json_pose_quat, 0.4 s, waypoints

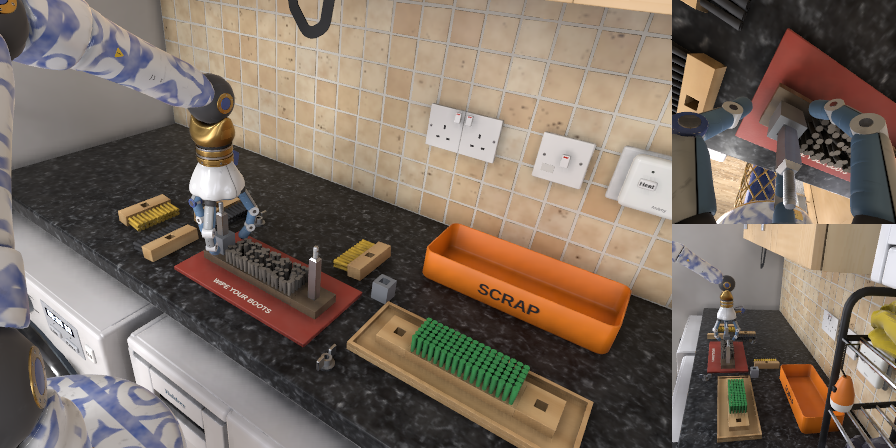R 509 230 52, 1 0 -100, 0 -100 0, 64, tips 0 -45 147, 33 19 147, -32 18 147. Base. Camera 25 -342 526, 71 48 -51, 59 -81 6
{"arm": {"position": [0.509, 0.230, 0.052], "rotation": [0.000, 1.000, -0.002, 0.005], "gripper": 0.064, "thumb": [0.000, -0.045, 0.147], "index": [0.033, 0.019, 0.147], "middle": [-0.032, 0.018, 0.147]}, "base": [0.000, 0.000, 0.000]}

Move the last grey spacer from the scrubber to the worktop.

{"arm": {"rotation": [0.000, 1.000, -0.002, 0.006], "gripper": 0.025, "thumb": [0.000, -0.024, 0.147], "index": [0.015, 0.008, 0.147], "middle": [-0.014, 0.009, 0.147]}}
